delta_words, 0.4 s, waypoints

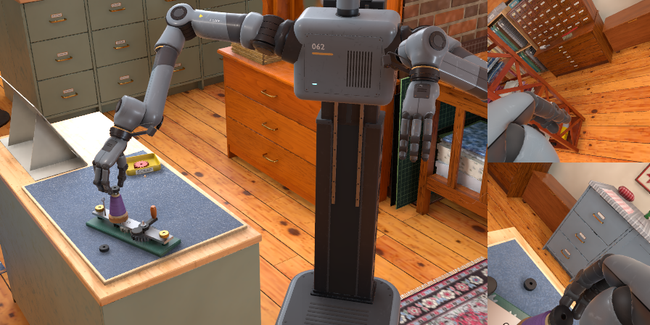R -399 937 1716, 0 100 0, -62 0 -78, 29, tips 17 25 123, 26 71 125, 6 69 124, -13 40 67. L 351 662 1376, 1 100 0, 28 0 96, 96, tips 17 13 122, 29 -106 123, 6 -107 125, -18 -107 121. Base. Camera 1094, -1 45 89, 100 3 0

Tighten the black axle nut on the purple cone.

R left 4 up 3 away 2 ccw 14 close 1t500500500i500497500r500500500 L right 1 near 1 B500500500
